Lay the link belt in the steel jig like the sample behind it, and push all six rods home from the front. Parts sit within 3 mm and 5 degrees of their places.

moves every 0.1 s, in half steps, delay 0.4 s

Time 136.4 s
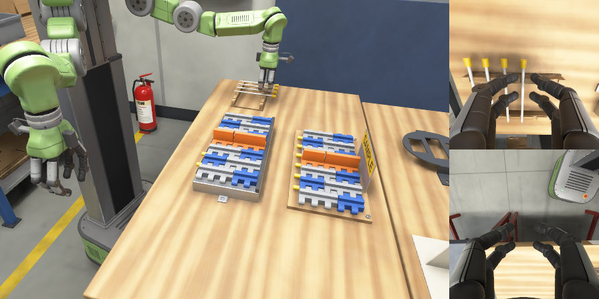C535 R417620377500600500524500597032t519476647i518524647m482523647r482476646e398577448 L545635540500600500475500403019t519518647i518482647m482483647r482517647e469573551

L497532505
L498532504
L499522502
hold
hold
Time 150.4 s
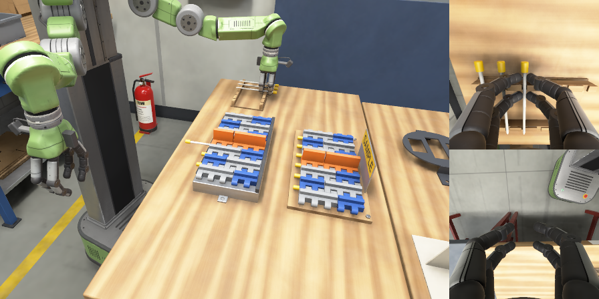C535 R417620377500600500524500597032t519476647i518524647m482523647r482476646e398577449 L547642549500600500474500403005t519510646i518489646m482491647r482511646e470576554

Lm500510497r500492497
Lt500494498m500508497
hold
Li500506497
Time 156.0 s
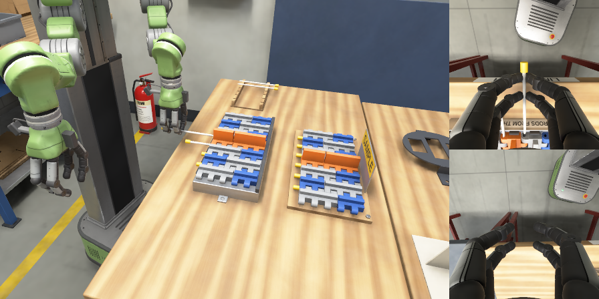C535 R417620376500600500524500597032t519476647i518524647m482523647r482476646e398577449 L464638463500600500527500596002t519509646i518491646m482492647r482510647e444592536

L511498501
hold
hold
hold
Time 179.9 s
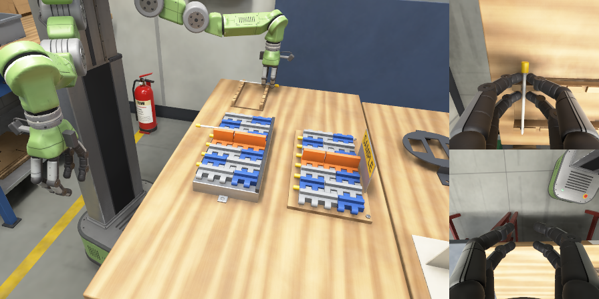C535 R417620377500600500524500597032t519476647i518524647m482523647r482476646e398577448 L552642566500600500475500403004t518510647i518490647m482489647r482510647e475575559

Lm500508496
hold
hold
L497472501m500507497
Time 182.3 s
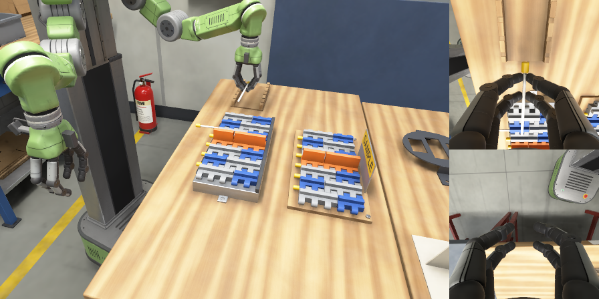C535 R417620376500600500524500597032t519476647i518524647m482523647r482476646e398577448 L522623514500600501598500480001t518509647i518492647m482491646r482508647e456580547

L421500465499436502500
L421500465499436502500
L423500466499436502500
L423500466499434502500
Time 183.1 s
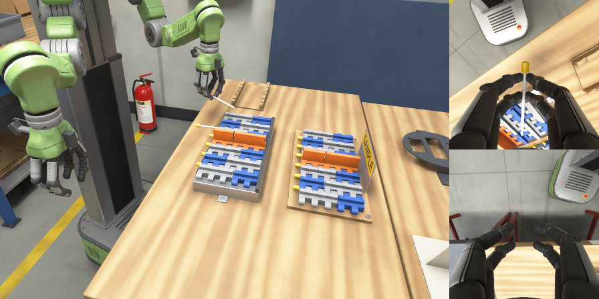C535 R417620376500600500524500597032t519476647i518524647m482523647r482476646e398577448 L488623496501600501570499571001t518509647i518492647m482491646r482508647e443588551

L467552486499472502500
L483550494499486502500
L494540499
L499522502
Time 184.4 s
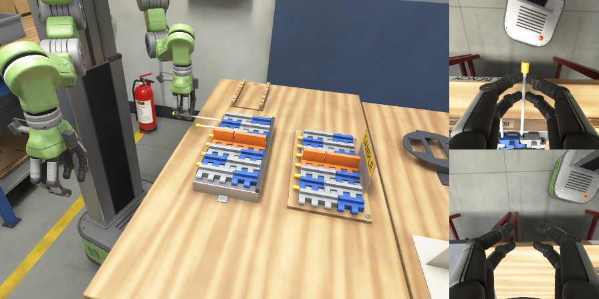C535 R417620376500600500524500597032t519476647i518524647m482523647r482476646e398577448 L469638487500600500523500597001t518509647i518492647m482491647r482508646e440600554

hold
hold
hold
L500498500
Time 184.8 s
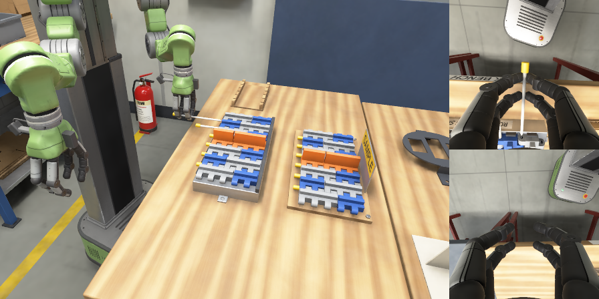C535 R417620376500600500524500597032t519476647i518524647m482523647r482476646e398577448 L470639487500600500521500598001t518509647i518492647m482491647r482508646e440600555

L504498497501500503500
L510498498
L517498497
L521498497
L519500498
L512500499
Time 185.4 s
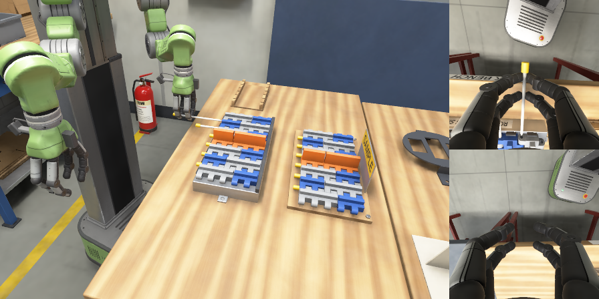C535 R417620376500600500524500597032t519476647i518524647m482523647r482476646e398577448 L470639487499600500521500598001t518509647i518492647m482491647r482508646e440600554

hold
hold
L498498504
L501498503
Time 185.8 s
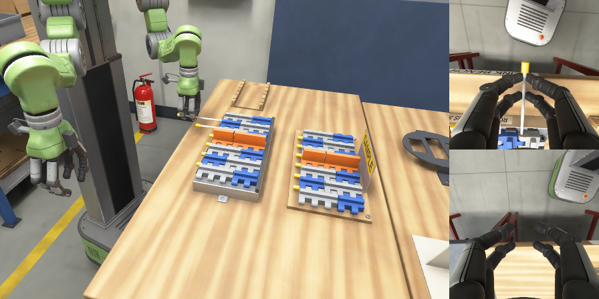C535 R417620376500600500524500597032t519476647i518524647m482523647r482476646e398577448 L474639486499600500521500598001t518509647i518492647m482491647r482508646e441600551

L516500499
L532500494
L542498492
L545498491499500497500
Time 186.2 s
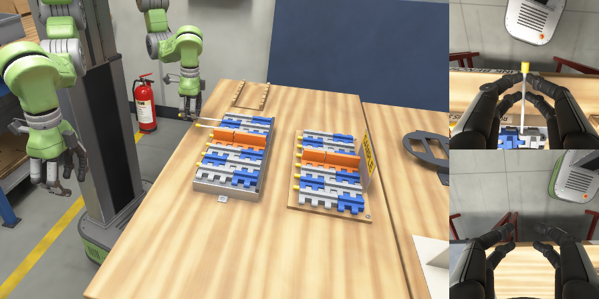C535 R417620376500600500524500597032t519476647i518524647m482523647r482476646e398577448 L475639486499600500521500598001t518509647i518492647m482491647r482508646e442600551

L547498492
L544498493
L539498493
L534498495
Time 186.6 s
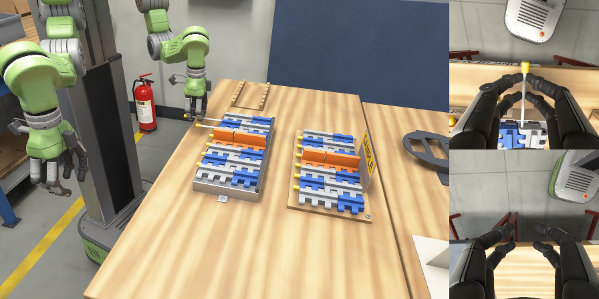C535 R417620376500600500524500597032t519476647i518524647m482523647r482476646e398577448 L481639485499600500521500598001t518509647i518492647m482491647r482508646e444599548

L521498497
hold
hold
hold
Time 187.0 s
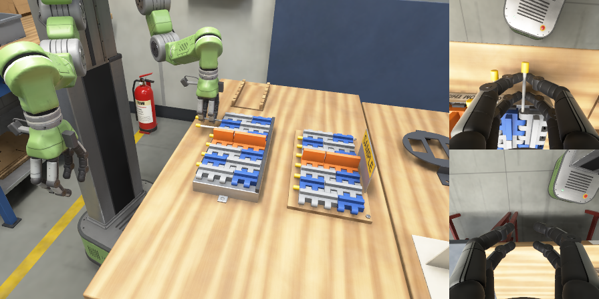C535 R417620376500600500524500597032t519476647i518524647m482523647r482476646e398577448 L491639482500600500521500598001t518509647i518492647m482491647r482508646e448598543

L498500504
Lt500495497i500507497m500505498r500496498
Lt500498499i500502499m500502499r500498499
L496498503t500501500i500499500m500499500r500501500
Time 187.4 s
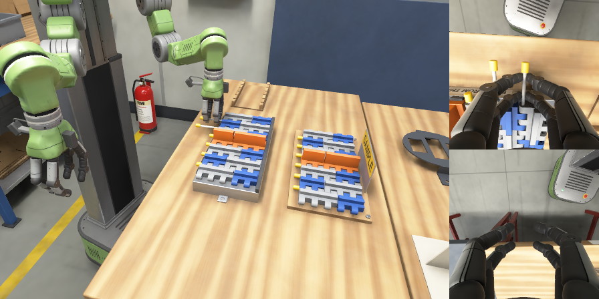C535 R417620376500600500524500597032t519476647i518524647m482523647r482476646e398577448 L494639482500600500521500598001t518509647i518492647m482491647r482508646e450598541

Lt500501500i500499500m500499500r500501500
Lt500502500i500498500m500498500r500502500
L499500502t500502500i500498500m500498500r500503500
Lt500505500i500494500m500495500r500506500
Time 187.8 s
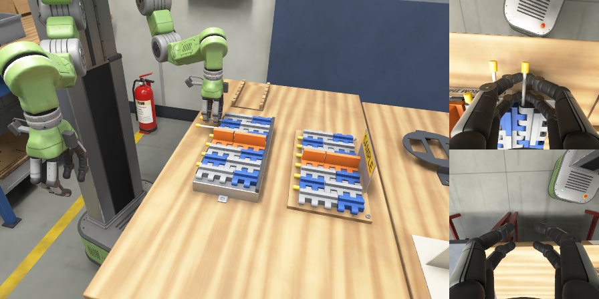C535 R417620376500600500524500597032t519476647i518524647m482523647r482476646e398577448 L494639482500600500521500598002t518509647i518491647m482490647r482509646e450598541

Lt500510500i500489499m500490500r500511500
L496498503t500512500i500487499m500487500r500513500
L480498508498502499500m500491500
L460500513
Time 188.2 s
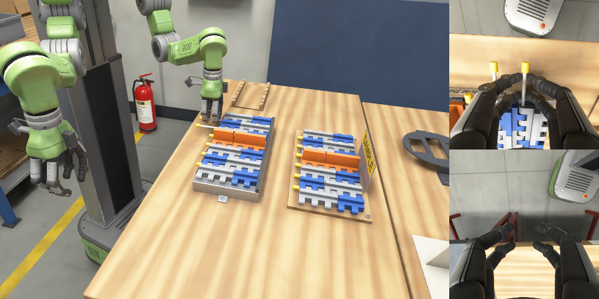C535 R417620376500600500524500597032t519476647i518524647m482523647r482476646e398577448 L493639482500600500521500598006t518511647i518489647m482488647r482511646e450598541

L440498517500502500500
L429498521500504500500
L432498520
L444500514
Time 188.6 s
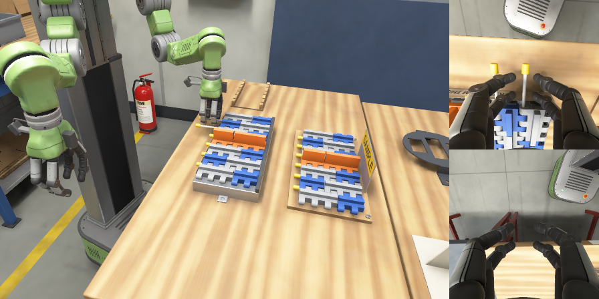C535 R417620376500600500524500597032t519476647i518524647m482523647r482476646e398577448 L492639482500600500522500598030t518523647i518477646m482477647r482523647e449598543

L466500496
L485500481
L493500474
L495500475
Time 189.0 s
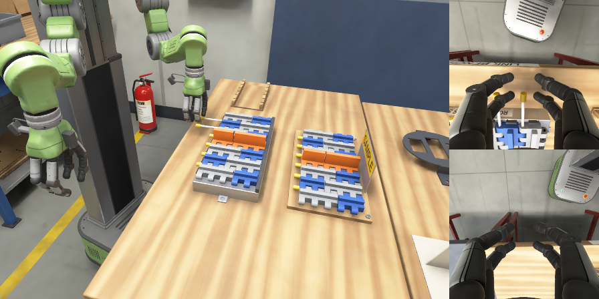C535 R417620376500600500524500597032t519476647i518524647m482523647r482476646e398577448 L478638486501600499523500597033t518525647i518475646m482476647r482525647e442600551

L509498482
L527498491
L536498496
L541500494
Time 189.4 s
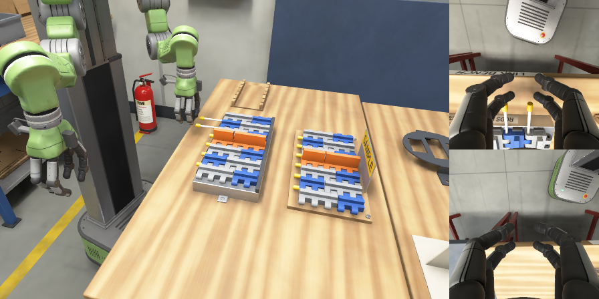C535 R417620376500600500524500597032t519476647i518524647m482523647r482476646e398577448 L473638483501600500523500597034t518525647i518475646m482476647r482525647e442600550

L542500492500502500500
L540498491
L537498494
L531498496
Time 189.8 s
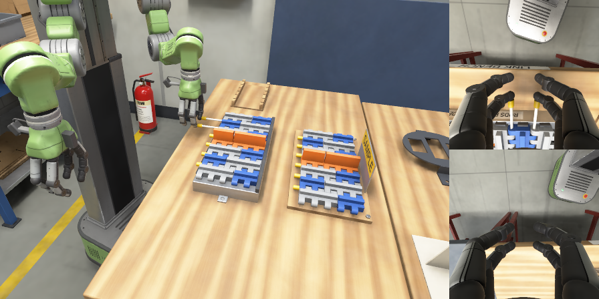C535 R417620376500600500524500597032t519476647i518524647m482523647r482476646e398577448 L477638479500600500523500597034t518525647i518475646m482475647r482525647e444599545

L526498497
L519498498
hold
L502498501
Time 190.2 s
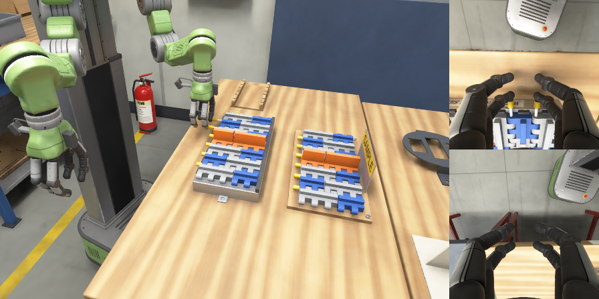C535 R417620376500600500524500597032t519476647i518524647m482523647r482476646e398577448 L486639477499600500524500597034t518525647i518475646m482475647r482525647e448598540

L499500502
hold
L496498503t500502500i500498500m500498500r500502500
L491496504t500508500i500492500m500492500r500507500
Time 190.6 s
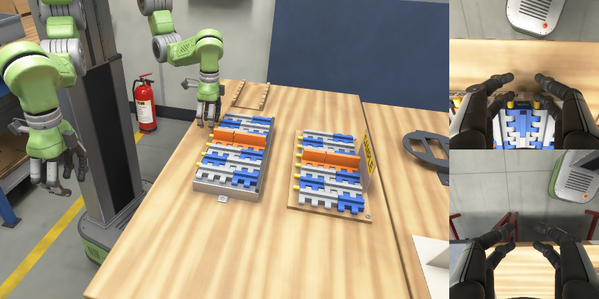C535 R417620376500600500524500597032t519476647i518524647m482523647r482476646e398577448 L491638476500600500524500597034t518525647i518475646m482475647r482525647e451598538

L486492506t500513500i500487500m500487500r500513500
L488476505r500511500
L494458504
L490444502
L481436502i500499500
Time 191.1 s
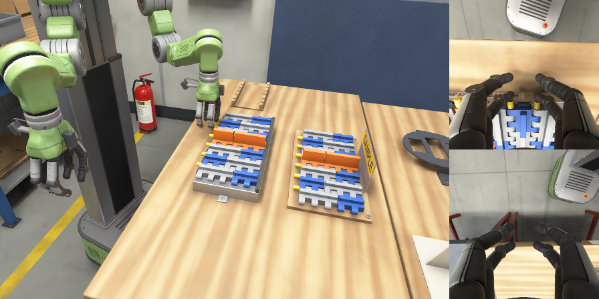C535 R417620376500600500524500597032t519476647i518524647m482523647r482476646e398577448 L490638476500600500524500597039t518527647i518473647m482473647r482527647e450598539

L466442501
L453456501
L455474500
L467488499
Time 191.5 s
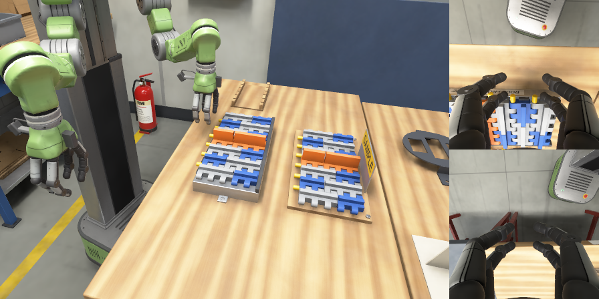C535 R417620376500600500524500597032t519476647i518524647m482523647r482476646e398577448 L488630476500600500524500597059t518538647i518462646m482463647r482538647e450595538

L482496500
hold
hold
hold
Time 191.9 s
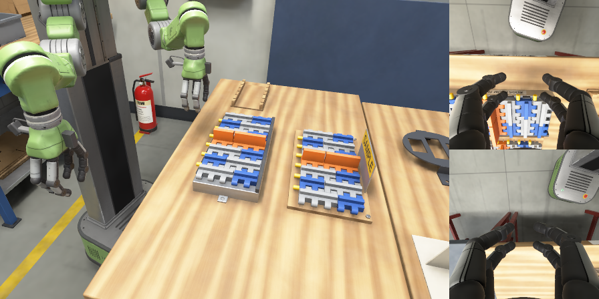C535 R417620376500600500524500597032t519476647i518524647m482523647r482476646e398577448 L479620476500600500524500597060t518538647i518462646m482463647r482538647e447586540

hold
hold
hold
L500500504
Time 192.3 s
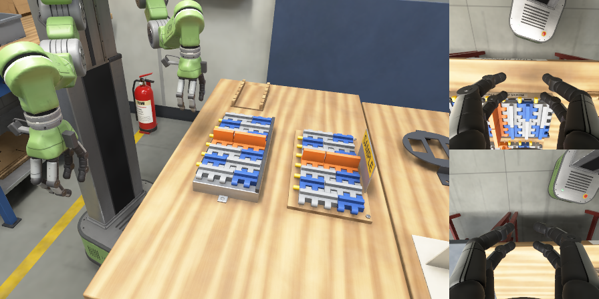C535 R417620376500600500524500597032t519476647i518524647m482523647r482476646e398577448 L477620476500600500524500597060t518538647i518462646m482463647r482538647e446586541

hold
hold
hold
L517496484
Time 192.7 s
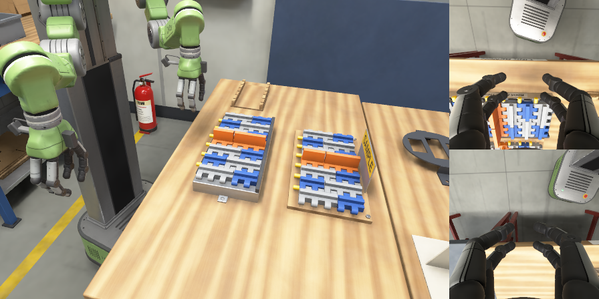C535 R417620376500600500524500597032t519476647i518524647m482523647r482476646e398577448 L477620476500600500524500597060t518538647i518462646m482463647r482538647e446586541

L535500466500498500500
L536526464
L528554471
L517562484
L507558495
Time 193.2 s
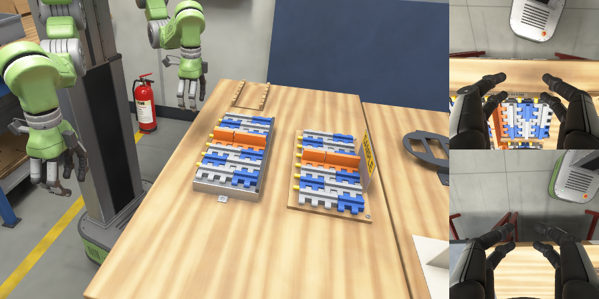C535 R417620377500600500524500597032t519476647i518524647m482523647r482476646e398577448 L479620475500600500524500597060t518538647i518462646m482463647r482538647e447586539

L501550503
L500538504
L506522501
L514506498
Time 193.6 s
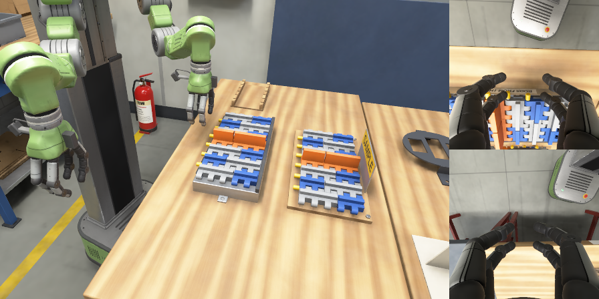C535 R417620376500600500524500597032t519476647i518524647m482523647r482476646e398577448 L485630468499600501523500597060t518538647i518462646m482462647r482538647e451591533

L514500498
L509498500
L508498502
L506498501
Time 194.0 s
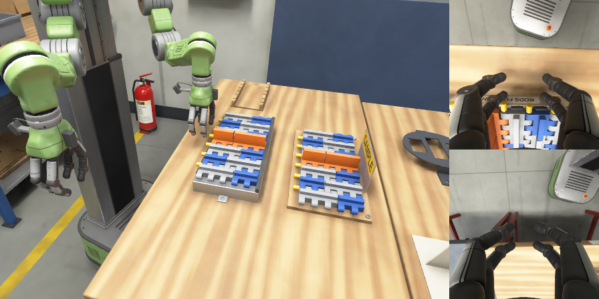C535 R417620377500600500524500597032t519476647i518524647m482523647r482476646e398577449 L486638468500600500523500597060t518538647i518462646m482462647r482538647e451594534

L504498502
hold
hold
L491496504m500500499
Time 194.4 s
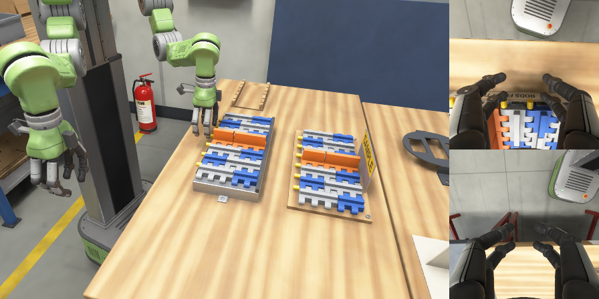C535 R417620376500600500524500597032t519476647i518524647m482523647r482476646e398577448 L489638467500600500523500597060t518538647i518462646m482462647r482538647e452594532

L484490505
L488476505
L494460504
L490444502
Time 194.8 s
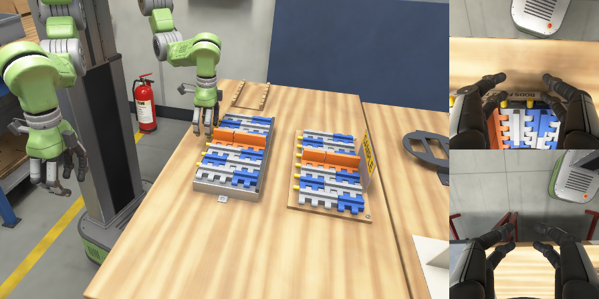C535 R417620376500600500524500597032t519476647i518524647m482523647r482476646e398577448 L489638467500600500524500597060t518538647i518462646m482462647r482538647e452594532

L481436502
L467442504
L453456504
L456476503
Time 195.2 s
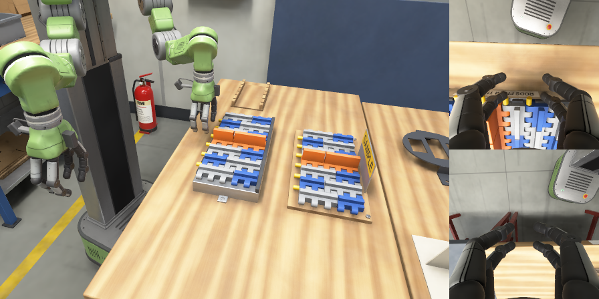C535 R417620376500600500524500597032t519476647i518524647m482523647r482476646e398577448 L487633467500600500523500597060t518538647i518462646m482462646r482538647e452593533

L465490503
L480498504
Le496476504
Le498476504
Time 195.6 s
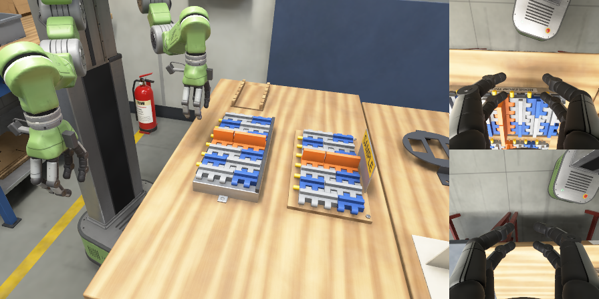C535 R417620376500600500524500597032t519476647i518524647m482523647r482476646e398577448 L480621467500600499523500597060t518538647i518462646m482462646r482538647e450587533

Le498476504
hold
hold
hold
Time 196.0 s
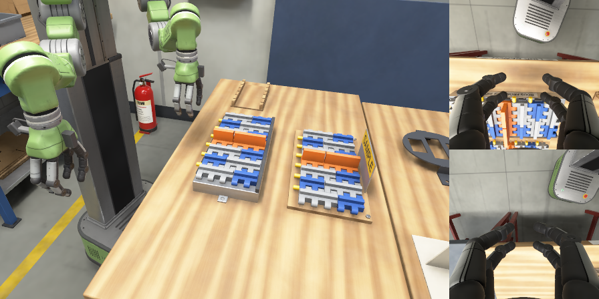C535 R417620376500600500524500597032t519476647i518524647m482523647r482476646e398577448 L475620467500600500523500597060t518538647i518462646m482462646r482538647e448586534

hold
hold
hold
hold
